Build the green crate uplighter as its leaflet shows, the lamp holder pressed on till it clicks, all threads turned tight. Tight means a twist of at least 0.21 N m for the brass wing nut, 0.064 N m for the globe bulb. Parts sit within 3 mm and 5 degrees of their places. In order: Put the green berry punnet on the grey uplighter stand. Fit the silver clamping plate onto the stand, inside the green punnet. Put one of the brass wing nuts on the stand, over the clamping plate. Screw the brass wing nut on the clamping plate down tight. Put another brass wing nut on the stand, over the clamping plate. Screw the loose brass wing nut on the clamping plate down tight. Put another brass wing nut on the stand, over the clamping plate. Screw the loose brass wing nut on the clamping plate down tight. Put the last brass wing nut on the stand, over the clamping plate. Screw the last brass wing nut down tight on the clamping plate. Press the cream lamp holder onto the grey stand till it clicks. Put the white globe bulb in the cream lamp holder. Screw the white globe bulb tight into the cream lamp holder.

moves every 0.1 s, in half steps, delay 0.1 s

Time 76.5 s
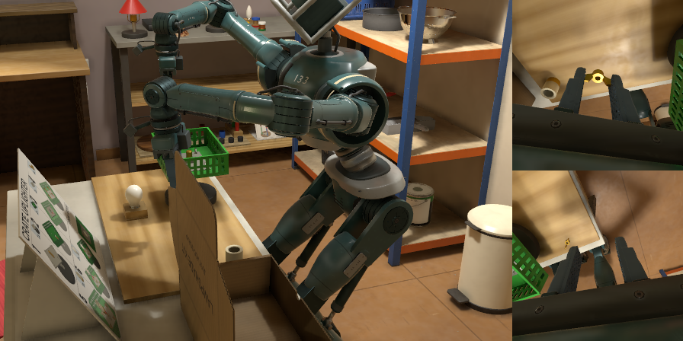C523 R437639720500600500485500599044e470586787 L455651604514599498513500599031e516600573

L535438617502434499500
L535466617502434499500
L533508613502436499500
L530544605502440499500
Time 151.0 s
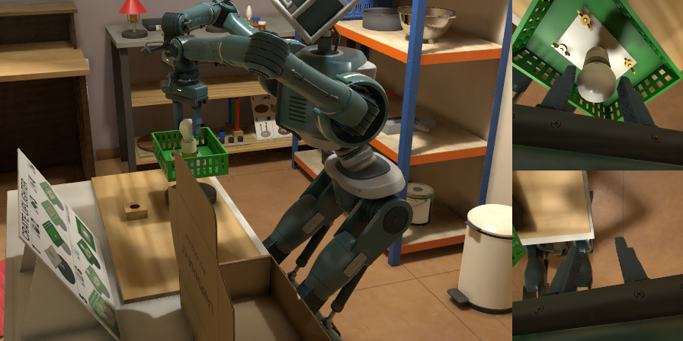C523 R442639722499600500455500590044e472587791 L455642656499600499419500558054e505577600

L500500500500458500500
L500500500500484500500
hold
hold
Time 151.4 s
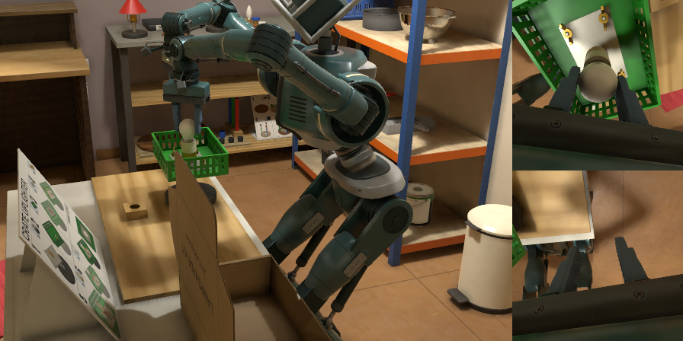C523 R442639722499600500455500589044e472587791 L455642656499600499403500526044e506574602

L500500500500500500500
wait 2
L500500500500544500500
L500500500500588500500
L500500500501608502500
L500500500501606502500
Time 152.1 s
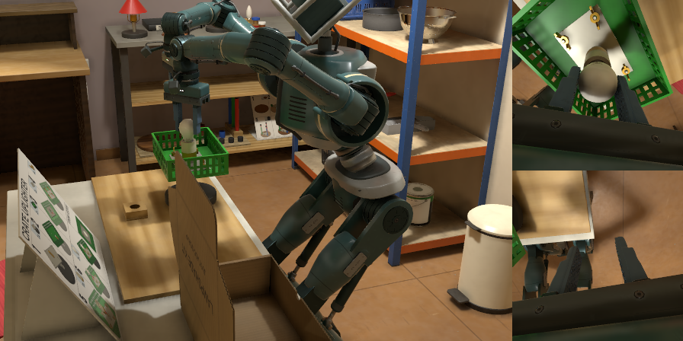C523 R442639722499600500455500590044e472587791 L455642656500600499416500555044e505577600

L499500498499608503500e491522489
L497500499499608503500
L497500499499606503500
L499500498499608503500
